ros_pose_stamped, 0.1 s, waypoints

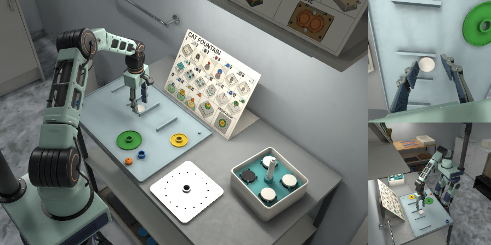R 532 339 64, -1 -1 -100, -95 -32 1, 59. Base. Camera -137 -694 1205, 46 52 -72, 74 -67 -1
pose: {position: {x: 0.5325, y: 0.3394, z: 0.0642}, orientation: {x: 0.813, y: -0.582, z: -0.001, w: 0.005}}
gripper: {position: 0.0592}
base: {forward: 0.0000, left: 0.0000, turn_left: 0.000}

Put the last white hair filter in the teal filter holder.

pose: {position: {x: 0.5391, y: 0.3621, z: 0.0589}, orientation: {x: 0.806, y: -0.592, z: -0.001, w: 0.001}}
base: {forward: 0.0001, left: -0.0004, turn_left: 0.000}
